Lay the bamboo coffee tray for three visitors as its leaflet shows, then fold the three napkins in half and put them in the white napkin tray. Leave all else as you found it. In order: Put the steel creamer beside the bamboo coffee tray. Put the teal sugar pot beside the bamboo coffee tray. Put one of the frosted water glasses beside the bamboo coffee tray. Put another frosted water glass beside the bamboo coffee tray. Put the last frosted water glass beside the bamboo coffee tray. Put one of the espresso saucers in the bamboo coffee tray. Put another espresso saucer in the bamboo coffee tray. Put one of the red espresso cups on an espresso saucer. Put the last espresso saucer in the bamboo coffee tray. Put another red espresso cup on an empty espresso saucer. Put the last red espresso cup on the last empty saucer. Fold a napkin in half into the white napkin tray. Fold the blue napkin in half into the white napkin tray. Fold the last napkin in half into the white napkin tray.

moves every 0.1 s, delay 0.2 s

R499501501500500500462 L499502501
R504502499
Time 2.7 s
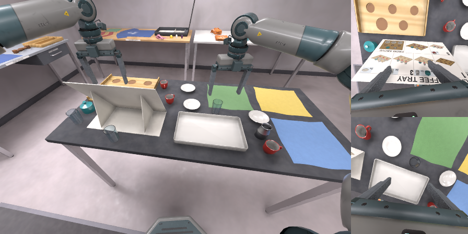C545 R556592380500600500600500505128e616535326 L423579384500600500600500505128e373525316

R509503495500501500500
R518504490500502500500
R528506486500504500500
R538507480500505500500
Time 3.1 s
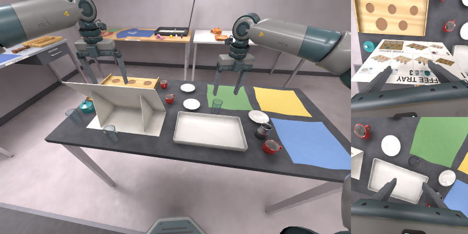C545 R558592379500600500600500504090e617536325 L424579383500600500600500505128e373525316

R547509476499506500500
R553509472499506500500
R557510469499506500500
R559510468499506499500e549512445
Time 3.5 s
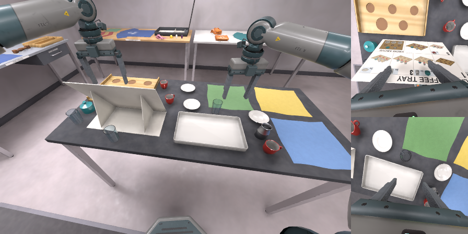C545 R570594373500600501600500499090e626538318 L424579383500600500600500505128e373525316

R560510467499507499500e546511443
R560511468500507499500e543512441
R560514468500507500500e540513439
R555521471500506500500
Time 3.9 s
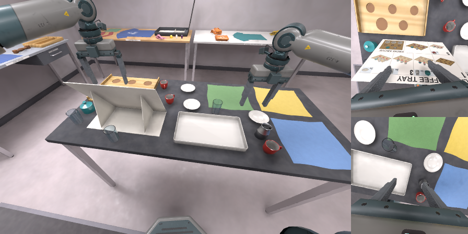C545 R588597363500600500600500492090e640541304 L423579384500600500600500505128e373525316

R547531475499505500500
R533538482
R519542490499502499500 L498502502
R508537496
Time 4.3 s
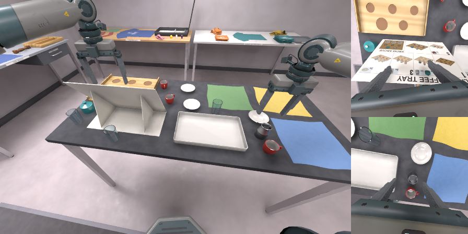C545 R605603354499600501599501486090e650545288 L423579384500600500600500505128e373525316

R502530500
R500520501
R499512501
hold
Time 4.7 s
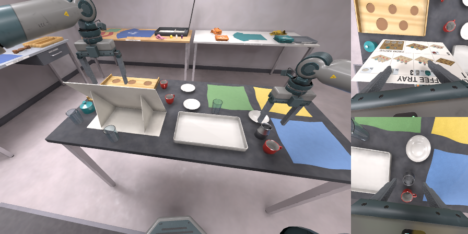C545 R609614352500600500599500485090e653549283 L423579384500600500600500505128e373525316

hold
hold
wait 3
R498502502
R497502502
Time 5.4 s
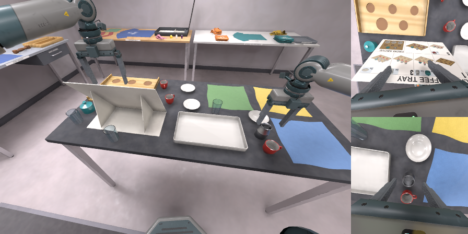C545 R609616352500600500599500485090e653550283 L423579384500600500600500505128e373525316

hold
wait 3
R498507501
R498513501
R498522501
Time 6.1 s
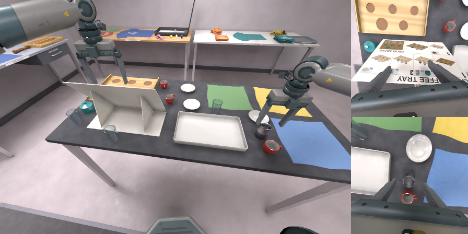C545 R609617352500600500599500485090e653550284 L423579384500600500600500505128e373525316

R497528501
R497532501
R498533501
R498533501
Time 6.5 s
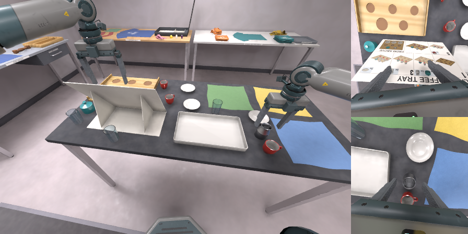C545 R608622352500600500599500485090e653552284 L423579384500600500600500505128e373525316

R499531501
R499527501
R499521501
R499514501e503501494
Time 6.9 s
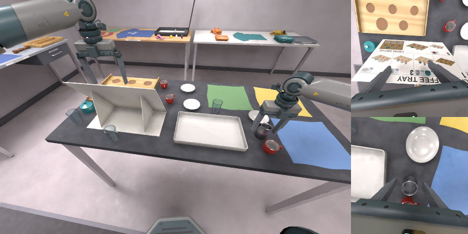C545 R608632352500600500599500485090e652555284 L423579384500600500600500505128e373525316

hold
hold
hold
hold
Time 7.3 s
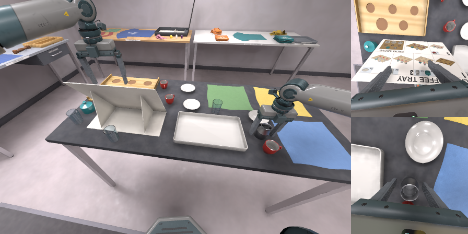C545 R608637352500600500599500485090e652556285 L423579384500600500600500505128e373525316

R499501501500500500495
hold
R499501501500500500495
hold
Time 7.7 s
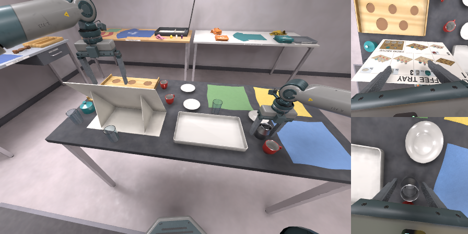C545 R608637353500600500599500485085e652556285 L423579384500600500600500505128e373526316

R499501501500500500495
hold
R499501501500500500495
hold
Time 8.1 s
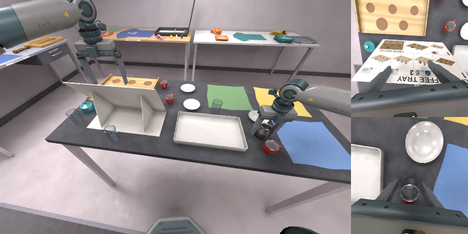C545 R608637353500600500599500485075e652556285 L423579384500600500600500505128e373526316

R498501501500500500495
hold
R498501501500500500495
R499501501
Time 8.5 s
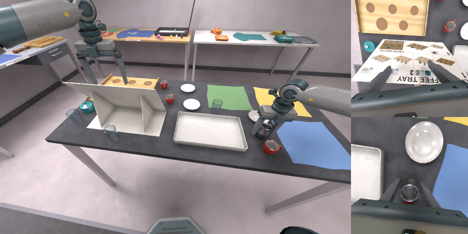C545 R608637353500600500599500485065e652556285 L423579384500600500600500505128e373526316

R499501501500500500495
hold
R499501500499500500495
hold
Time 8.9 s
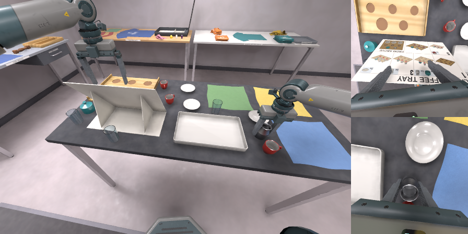C545 R608637353500600500599500485056e652556285 L423579384500600500600500505128e373525316

hold
R499501501
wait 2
R499500501 L499500501
R499496501e504495492 L499496501e504491502
R499489501e504488492 L499490501e504484502
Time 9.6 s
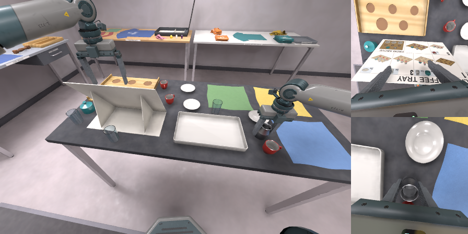C545 R608637353500600500599500485055e652556285 L423579384500600500600500505128e373525316

R499481501e504480492 L499482502e504476502
R499474501e504473492 L498476501e504469502
R499467501e504469492 L498469501e505464502
R499463501e504467491 L499465501e506462501
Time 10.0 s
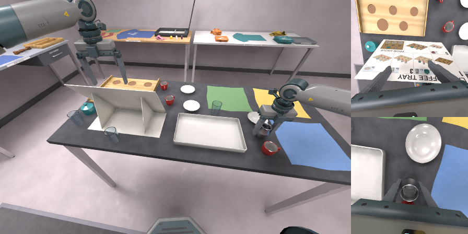C545 R608637352500600500599500485055e652557285 L423579384500600500600500505128e372527316

R498466501e504470491 L499468502e506465502
R498469501e504472492 L499470502e505466502
R499471501e504472492 L499473502e504467502
R499470501e504470492 L499471502e504465502
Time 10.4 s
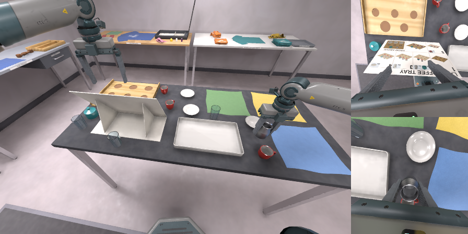C545 R608635353500600500599500485055e652556285 L423577384500600500600500505128e373526316

R499470501e504469491 L499471501e504464501
R499470501e504470491 L499471501e504465501
R499471501e504471491 L498472501e504466501
R499472501e504472491 L498473501e504467502
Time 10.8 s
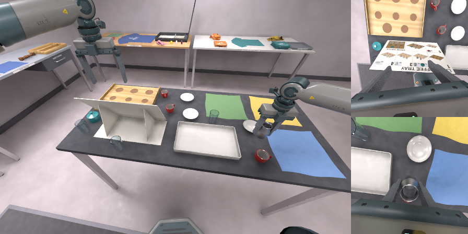C545 R608635353500600500599500485055e652556285 L423577384500600500600500505128e373526316

R499472501e504471491 L498473502e504466502
R498471501e504470491 L499472502e505465502
R498471501e504470491 L499472502e505466502
R498472501e504472491 L499473501e505467502
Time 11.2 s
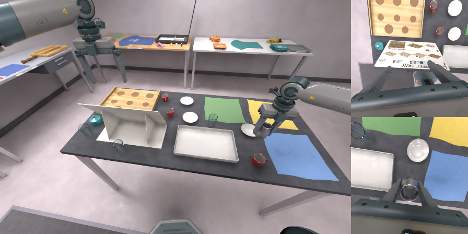C545 R608635353500600500599500485055e652556285 L423577384500600500600500505128e372526316

R499475501e504473491 L499476501e504469502
R499480501e504475492 L499481501e503470502
R499486501e504481492 L499487502e503476501
L498494502e504485502
